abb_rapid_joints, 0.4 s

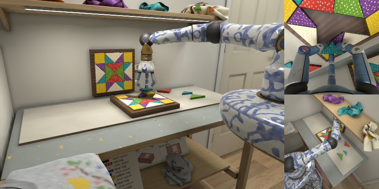R joints 12 83 77 64 -78 82 26, 626 192 72, 0 0 -100, 91 43 0, 29, tips 0 -22 146, 20 11 146, -20 11 146. Torso joints 545. Base. Camera -238 679 339, 84 -45 -29, -47 -88 2
MoveAbsJ [11.7,82.6,77.3,64.1,-77.7,82.2,25.5], vmax, fine, tool0;
g_MoveTo 29.1;
Set_thumb [0.0,-22.2,146.0];
Set_index [19.7,11.3,146.0];
Set_middle [-19.7,11.1,146.1];
Set_torso [545.3];
Set_base [0.0,0.0,0.0];

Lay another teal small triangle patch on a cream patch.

MoveAbsJ [-2.6,83.9,75.5,49.6,-76.1,83.1,33.0], vmax, fine, tool0;
g_MoveTo 14.6;
Set_thumb [0.0,-19.9,145.7];
Set_index [16.8,9.6,144.6];
Set_middle [-16.4,9.2,144.9];
Set_base [0.0,0.1,0.0];
